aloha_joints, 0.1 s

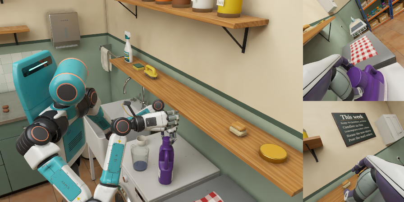R joints 48 15 -37 132 17 -69 95, 475 87 660, 32 91 -28, 92 -22 33, 54, tips 15 13 122, 21 81 123, 4 84 123, -12 82 120, -28 85 106. L joints 5 28 33 103 54 -99 -44, 404 439 279, -4 -2 -100, -87 50 2, 49, tips 16 -15 123, 25 -80 123, 7 -79 123, -8 -29 65, -17 -31 57. Torso joints 678. Camera 665 -872 1202, -24 86 -44, 96 27 0
[0.091, 0.493, 0.578, 1.789, 0.938, -1.721, -0.767, 0.53, 0.016, -0.015, 0.123, 0.025, -0.080, 0.123, 0.007, -0.079, 0.123, -0.008, -0.029, 0.065, -0.017, -0.031, 0.057, 0.838, 0.267, -0.644, 2.296, 0.296, -1.209, 1.661, 0.58, 0.015, 0.013, 0.122, 0.021, 0.081, 0.123, 0.004, 0.084, 0.123, -0.012, 0.082, 0.120, -0.028, 0.085, 0.106, 0.678]

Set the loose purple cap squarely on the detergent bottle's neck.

[0.090, 0.494, 0.579, 1.795, 0.941, -1.724, -0.762, 0.37, 0.020, -0.059, 0.104, 0.022, -0.054, 0.118, 0.006, -0.054, 0.114, -0.008, -0.029, 0.063, -0.016, -0.031, 0.058, 0.779, 0.266, -0.708, 2.239, 0.284, -1.128, 1.633, 0.61, 0.015, 0.011, 0.122, 0.020, 0.081, 0.123, 0.004, 0.081, 0.123, -0.012, 0.081, 0.120, -0.028, 0.083, 0.106, 0.678]
